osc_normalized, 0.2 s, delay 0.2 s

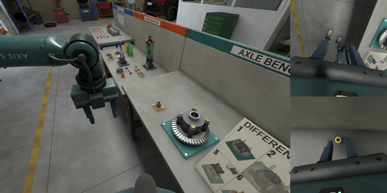R 385 -717 36, 30 -35 -88, -76 -65 0, 32. L 386 133 310, 0 0 -100, 36 -93 0, 58. Base. Camera 114 0 619, 77 0 -64, 0 -100 0

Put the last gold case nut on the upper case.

[0.032, -0.023, -0.053, -0.001, -0.014, 0.035, 0.43, 0.000, 0.000, 0.000, 0.000, 0.000, 0.000, -0.06, 0.000, 0.000, 0.000]
